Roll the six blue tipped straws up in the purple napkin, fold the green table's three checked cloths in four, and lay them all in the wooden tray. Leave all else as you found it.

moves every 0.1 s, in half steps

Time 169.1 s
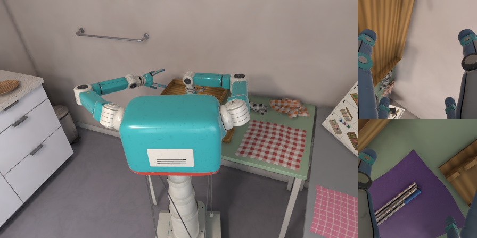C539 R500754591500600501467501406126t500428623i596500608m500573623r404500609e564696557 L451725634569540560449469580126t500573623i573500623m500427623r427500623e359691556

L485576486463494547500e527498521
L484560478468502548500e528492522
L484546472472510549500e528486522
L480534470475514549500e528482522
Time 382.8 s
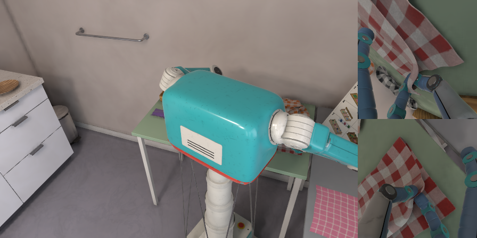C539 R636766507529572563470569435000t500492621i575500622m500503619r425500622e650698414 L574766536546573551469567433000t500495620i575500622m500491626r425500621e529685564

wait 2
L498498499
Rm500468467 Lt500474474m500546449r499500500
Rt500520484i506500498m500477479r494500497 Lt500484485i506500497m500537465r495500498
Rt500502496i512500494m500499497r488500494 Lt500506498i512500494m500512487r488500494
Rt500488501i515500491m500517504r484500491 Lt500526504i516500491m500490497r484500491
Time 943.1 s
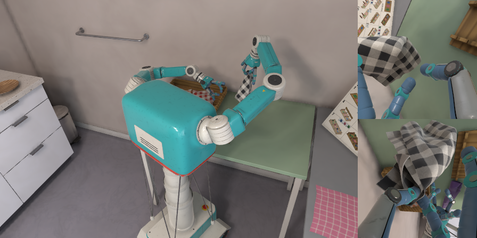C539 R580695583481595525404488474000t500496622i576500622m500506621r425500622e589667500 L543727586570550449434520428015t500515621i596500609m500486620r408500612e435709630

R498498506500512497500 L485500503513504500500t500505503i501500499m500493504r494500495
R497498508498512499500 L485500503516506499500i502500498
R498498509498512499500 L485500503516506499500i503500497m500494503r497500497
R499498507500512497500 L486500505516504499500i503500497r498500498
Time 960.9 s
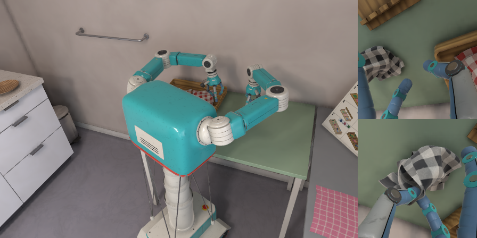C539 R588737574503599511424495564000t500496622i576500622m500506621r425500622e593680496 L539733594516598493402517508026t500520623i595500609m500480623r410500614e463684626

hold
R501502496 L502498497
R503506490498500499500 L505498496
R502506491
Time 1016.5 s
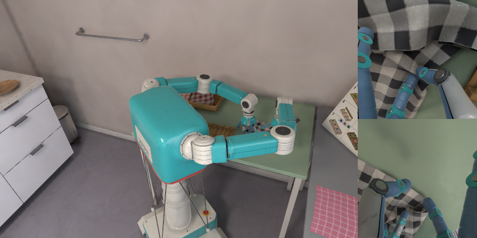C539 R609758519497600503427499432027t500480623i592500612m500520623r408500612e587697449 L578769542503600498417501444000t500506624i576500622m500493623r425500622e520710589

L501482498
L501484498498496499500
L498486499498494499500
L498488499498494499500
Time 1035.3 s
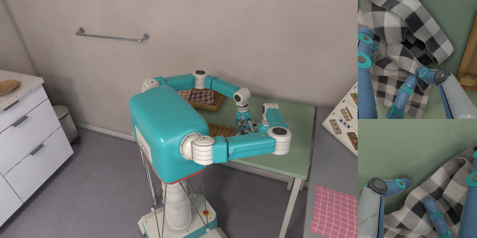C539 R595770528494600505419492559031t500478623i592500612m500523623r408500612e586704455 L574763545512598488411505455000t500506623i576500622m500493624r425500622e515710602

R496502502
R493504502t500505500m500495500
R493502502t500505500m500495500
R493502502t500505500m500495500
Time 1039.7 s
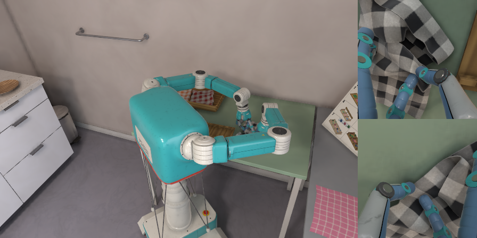C539 R594770529493600505419491559013t500487623i592500612m500513623r404500609e586704455 L574763545512598488411505455000t500506623i576500622m500493624r425500622e515710602

R501494498498494499500t500488500m500512500
R504486498498492499500
R505480496500490497500
R505476496498488496500
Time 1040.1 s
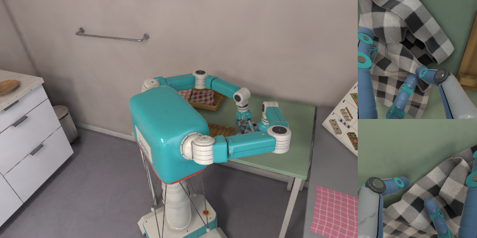C539 R595768529494600504416493554035t500475623i592500612m500524623r404500609e586702456 L574763545512598488411505455000t500506623i576500622m500493624r425500622e515710602

R507478498498486496500
R506484502500486497500
R504490501501486498500
R503492502500484500500
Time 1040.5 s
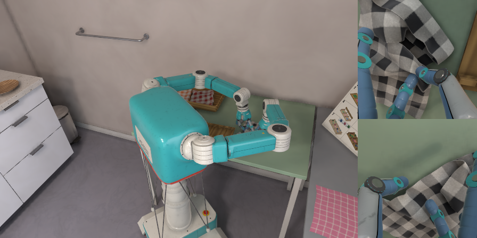C539 R597765529496600503411495545036t500475623i592500612m500525623r404500609e586701456 L574763545512598488411505455000t500506623i576500622m500493624r425500622e515710602

R504494501500484500500
R503494502500486500500
R504494501501486498500
R503492502501484498500
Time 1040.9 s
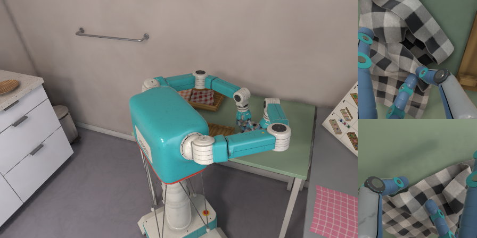C539 R598764529496600503406495534036t500475623i592500612m500525623r404500609e586701457 L574763545512598488411505455000t500506623i576500622m500493624r425500622e515710602

R504492501500484500500
R503492502500486500500
R503494502501486498500
R503494502501486498500
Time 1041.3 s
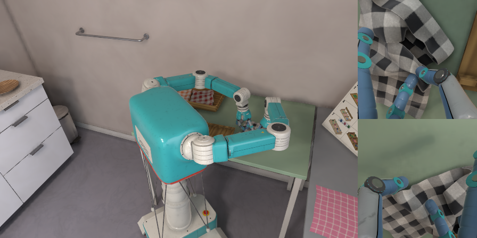C539 R599763530496600502403496523036t500475623i592500612m500525623r404500609e585700458 L574763545512598488411505455000t500506623i576500622m500493624r425500622e515710602

R506492502500486500500
R506492502500484500500
R503492502501484498500
R503492502501486498500
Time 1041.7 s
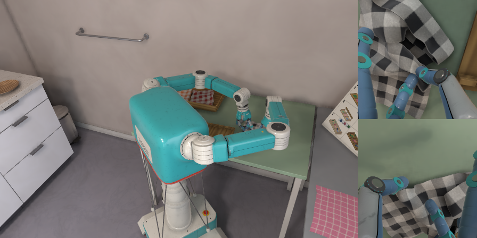C539 R600762530496600502401496511036t500475623i592500612m500525623r404500609e585700459 L574763545512598488411505455000t500506623i576500622m500493624r425500622e515710602

R503492502498486499500
R503494502498484499500
R503494502501484498500
R504492501501486498500i502500498
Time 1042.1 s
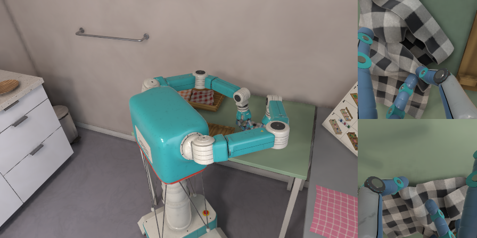C539 R601761531497600502400497499036t500475623i592500612m500525623r404500609e585700460 L574763545512598488411505455000t500506623i576500622m500493624r425500622e515710602

R504492501500486500500
R503494502500484500500i502500498
R503494502501484498500i502500498
R504494501501486498500
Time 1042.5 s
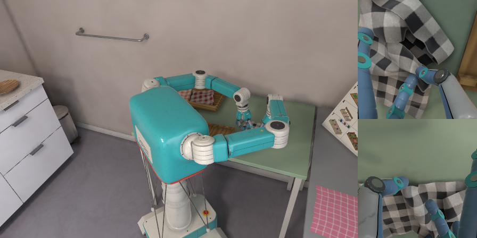C539 R603761532497600502401498488036t500475623i591500613m500525623r404500609e585700461 L574763545512598488411505455000t500506623i576500622m500493624r425500622e515710602

R504494501500486500500e499494504
R500496503500486500500i504500497
R499496504500486500500
R500496503501484498500
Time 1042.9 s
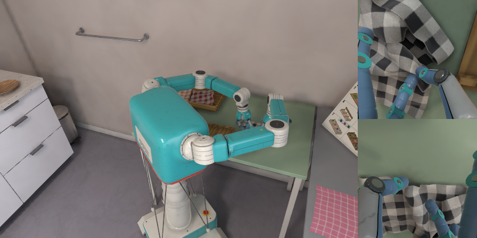C539 R603760532497600502402498478036t500475623i591500613m500525623r404500609e585699462 L574763545512598488411505455000t500506623i576500622m500493624r425500622e515710602

R500498503501484498500i503500497
R500498503500486500500i503500497
R498498503500486500500i503500497
R498496503500484500500
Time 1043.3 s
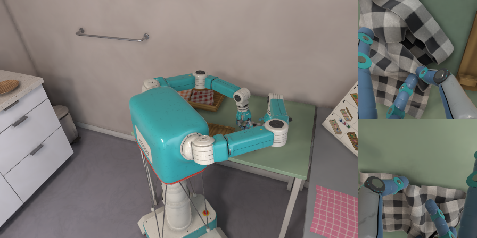C539 R604760533498600502406498466036t500475623i593500612m500525623r404500609e584700463 L574763545512598488411505455000t500506623i576500622m500493624r425500622e515710602

R499498502500484500500
R500498503500486500500
R500498503501486498500
R500496503503486500500
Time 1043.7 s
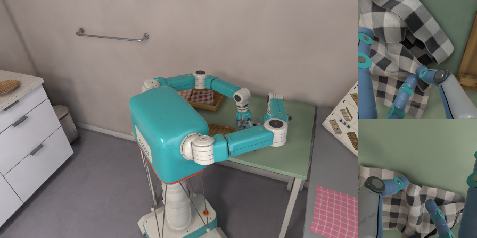C539 R604761534498600502411499455036t500475623i593500611m500525623r404500609e584700464 L574763545512598488411505455000t500506623i576500622m500493624r425500622e515710602

R499498502502486501500
R500498503500484500500
R500498503500484500500
R499498502500486500500
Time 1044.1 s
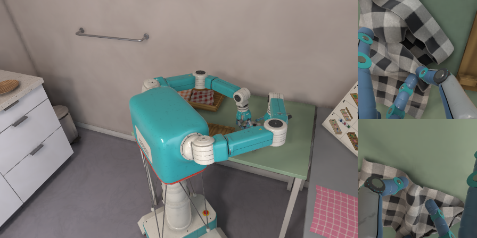C539 R604761535497600502416499446036t500475623i593500611m500525623r404500609e584700464 L574763545512598488411505455000t500506623i576500622m500493624r425500622e515710602

R499498502500486500500
R500498503501484498500
R500498503501484498500
R499498502500486500500
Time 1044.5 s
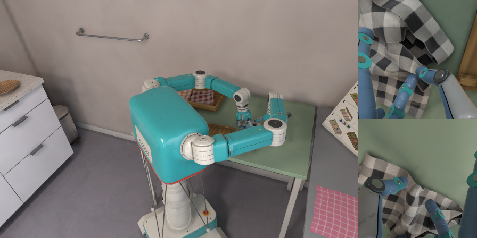C539 R605761535497600502423499436036t500475623i593500611m500525623r404500609e584701465 L574763545512598488411505455000t500506623i576500622m500493624r425500622e515710602

R499496502500486500500
R499496504500484500500e496494505
R499498504501486498500
R500498503501486498500
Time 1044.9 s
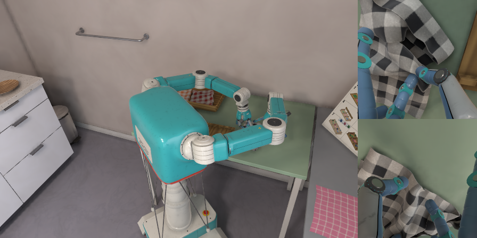C539 R605761536497600502430499428036t500475623i593500611m500525623r404500609e583700466 L574763545512598488411505455000t500506623i576500622m500493624r425500622e515710602

R499498502500488500500
R499496502500492500500
R499496502500494500500
R500498500500496500500
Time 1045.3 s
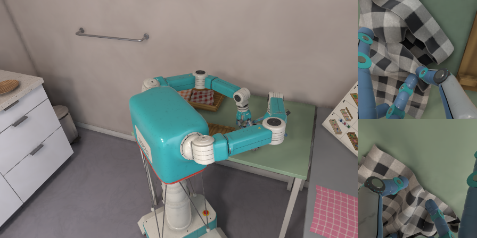C539 R605761537497600502436500423036t500475623i593500611m500525623r404500609e583700467 L574763545512598488411505455000t500506623i576500622m500493624r425500622e515710602

R498498499
hold
R498496499
hold
L497496500500498500500
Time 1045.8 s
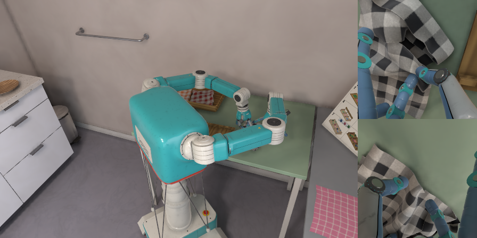C539 R605761537497600502437500422036t500475623i593500611m500525623r404500609e583700467 L574763545512598488411505454000t500506623i576500622m500493624r425500622e515710602

R496498499 L497496500500496500500
L500496500498496499500
R495498496 L500496500498494499500
R495498496500502500500 L497496500498492499500
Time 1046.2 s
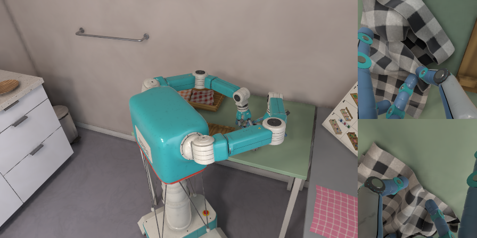C539 R604761536497600502437500422036t500475623i593500611m500525623r404500609e583700467 L574763545513598487413505451000t500506623i576500622m500493624r425500622e515710602

R494500498 L497496500498492499500
R494500498500502500500 L497496500498492499500
R494498498 L497494500498492499500
R492498497500502500500 L498494499498492499500
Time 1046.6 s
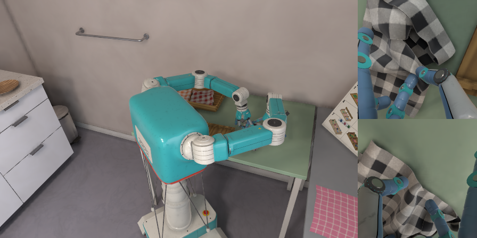C539 R603762536497600502436499423036t500475623i593500611m500525623r404500609e583701466 L574763545514598487416505446000t500506623i576500622m500493624r425500622e514710603

R492498497 L498496499498490499500
R495500496500502500500 L497496500497490500500
R495500496 L497494500497492500500
R494498498500502500500 L498494499500492500500
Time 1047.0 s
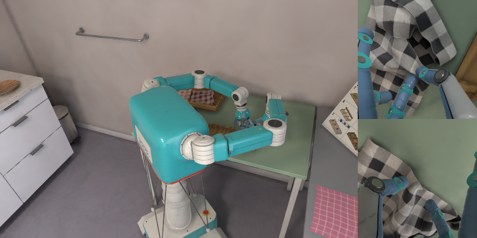C539 R602762536497600502435499424036t500475623i593500611m500525623r404500609e584701465 L574762545515598486420504440000t500506623i576500622m500493624r425500622e514711604

R494498498 L498496499500492500500
R494498498500502500500 L497496500498492499500
R494500498 L497496500498492499500
R494500498500502500500 L497496500498492499500
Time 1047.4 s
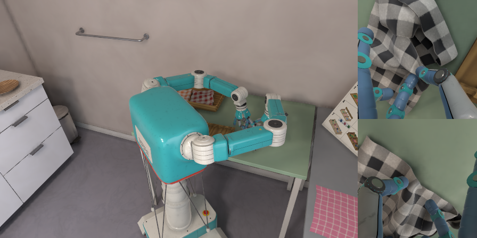C539 R601762535497600502434499425036t500475623i593500611m500525623r404500609e584701465 L574762545517598486424504435000t500506623i576500622m500493624r425500622e514711604

R494498495 L498496499498492499500
R494498495 L498496499498492499500
R494498498501502498500 L497494500498492499500
R494498498 L497494500498490499500
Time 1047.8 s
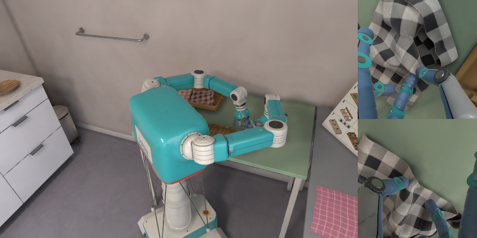C539 R600763535498600502433500426036t500475623i593500611m500525623r404500609e584701463 L573761545519597486429504430000t500506623i576500622m500493624r425500622e513711605

R494500498500502500500 L497496500498490499500
R494502498 L497496500498492499500
R494504498 L498496499497494500500
R494510498 L498496499
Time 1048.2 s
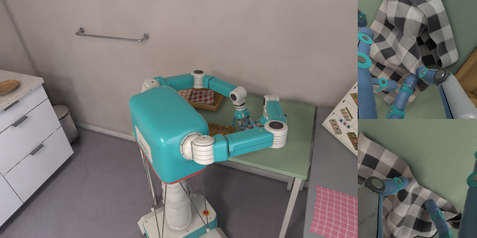C539 R599764534497600502432500427036t500475623i593500611m500525623r404500609e584702463 L573761545520597486433502426000t500506623i576500622m500493624r425500622e513711606

R494516498 L498496499500498500500
R496518499
R497516500
R497512500 L498496499
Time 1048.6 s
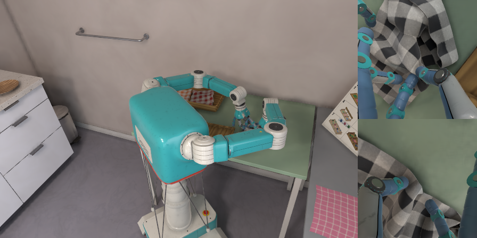C539 R599768534497600502432500427036t500475623i593500611m500525623r404500609e584704463 L573761545520597486433503426000t500506623i576500622m500493624r425500622e513711606

R496508499
hold
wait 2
R500498500t500504500i503500497m500495500
R500500500
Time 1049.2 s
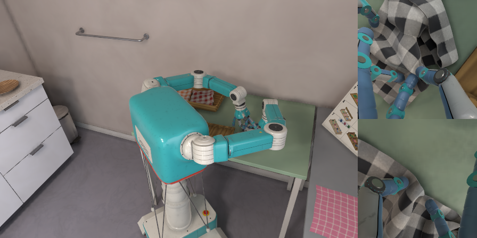C539 R599769534497600502432500427035t500476623i593500611m500524623r404500609e584705463 L573761545520597486433503426000t500506623i576500622m500493624r425500622e513711606

Rt500505500m500495500
Rt500505500m500495500
Rt500504500m500495500
Rt500505500m500494500
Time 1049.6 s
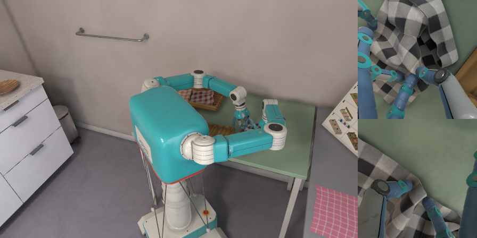C539 R599770534497600502432500427023t500482623i593500612m500518623r404500609e584705463 L573761545520597486433503426000t500506623i576500622m500493624r425500622e513711606

Rt500505500m500494500
Rt500505500m500494500
Rt500505500m500494499
Rt500505500m500494499
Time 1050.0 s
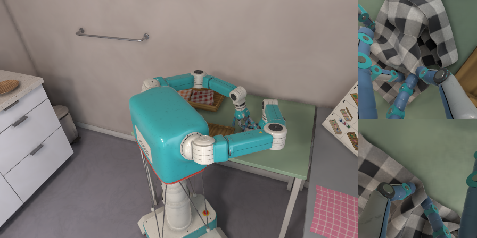C539 R599770534497600502432500427010t500488623i593500612m500511624r404500609e584705463 L573761545520597486433503426000t500506623i576500622m500493624r425500622e513711606

Rt500505500m500494500
Rt500505500m500495500
Rt500505500m500494500
Rt500506499m500492501
